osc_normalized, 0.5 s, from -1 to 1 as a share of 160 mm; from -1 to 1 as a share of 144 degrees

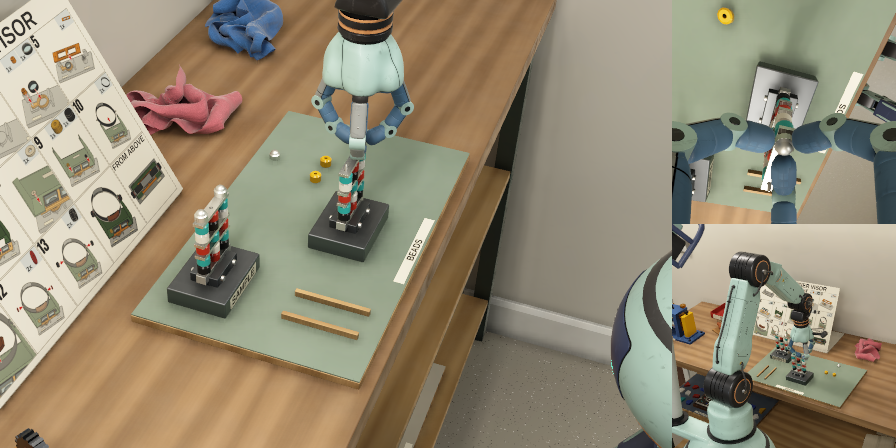R 416 -20 126, -1 0 -100, -97 26 1, 15, tips 0 -16 133, 13 7 132, -13 8 132. Base. Camera 112 955 815, 25 -74 -62, -94 -35 4

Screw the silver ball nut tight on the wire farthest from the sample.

[0.000, 0.000, 0.000, -0.001, 0.000, -0.041, 0.92, 0.000, 0.032, -0.001, -0.026, -0.012, 0.000, 0.025, -0.013, 0.001, 0.000, 0.000, 0.000]
